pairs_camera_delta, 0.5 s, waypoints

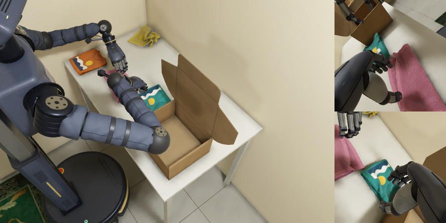R -156 -84 1271, 0 58 81, 54 -69 49, 50, tips 15 14 124, 21 79 125, 4 79 125, -12 80 122, -27 82 109. L -275 -232 1458, 1 58 81, -51 -70 50, 60, tips 15 -9 125, 21 -84 125, 4 -84 125, -12 -85 122, -28 -87 109. Base. Camera 1933, 0 -59 -81

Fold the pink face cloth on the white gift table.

R: position x=+0 y=+0 z=-1 rotation rx=+0.0 ry=+0.0 rz=+0.0 grip=+1 thumb thumb_x=-1 thumb_y=-1 thumb_z=+1 index index_x=+0 index_y=+0 index_z=+0 middle middle_x=+1 middle_y=+0 middle_z=+0 ring ring_x=+0 ring_y=+0 ring_z=+0 little little_x=+0 little_y=+0 little_z=+0 | L: position x=+1 y=+58 z=+52 rotation rx=-0.1 ry=+0.5 rz=+0.8 grip=+1 thumb thumb_x=+0 thumb_y=+0 thumb_z=+0 index index_x=+0 index_y=+0 index_z=+0 middle middle_x=+0 middle_y=+0 middle_z=+0 ring ring_x=+0 ring_y=+0 ring_z=+0 little little_x=+0 little_y=+0 little_z=+0 | base forward=+0 left=+0 turn_left=+0.0
